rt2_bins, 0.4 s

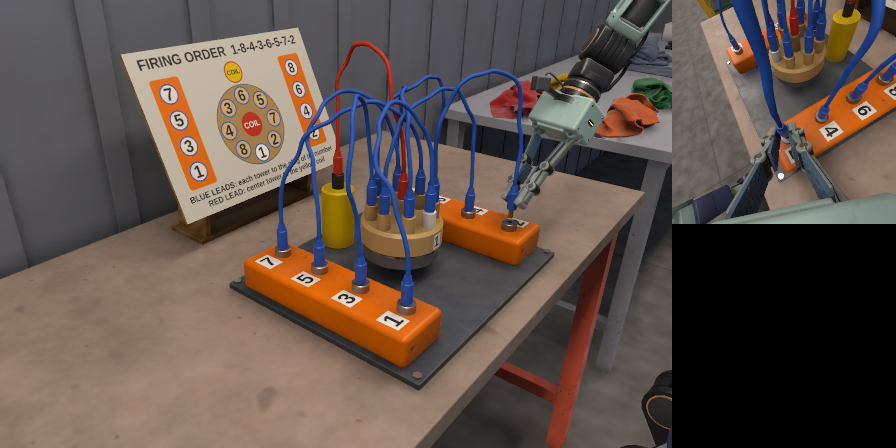R 431 132 926, 18 59 -79, 96 -29 0, 16. Base. Camera 93 1004 1311, 58 -68 -45, -76 -65 0

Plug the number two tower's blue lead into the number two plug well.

0 128 128 121 127 129 128 255 128 128 128
